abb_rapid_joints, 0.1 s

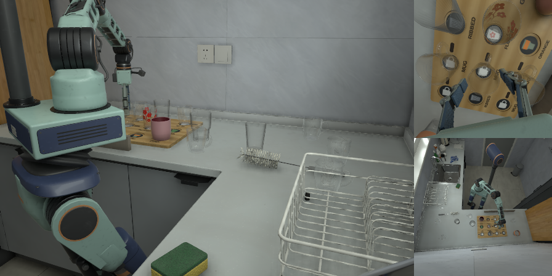R joints -63 65 -20 59 21 59 74, 421 526 89, 0 1 -100, -52 -86 -1, 91. Torso joints 380. Base. Camera -273 -868 447, 61 73 -31, 76 -65 -1
MoveAbsJ [-62.8,64.8,-20.0,58.7,21.5,59.1,73.9], vmax, fine, tool0;
g_MoveTo 90.8;
Set_torso [380.1];
Set_base [0.0,0.0,0.0];

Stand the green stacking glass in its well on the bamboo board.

MoveAbsJ [-62.9,60.5,-21.0,60.3,21.1,62.1,72.4], vmax, fine, tool0;
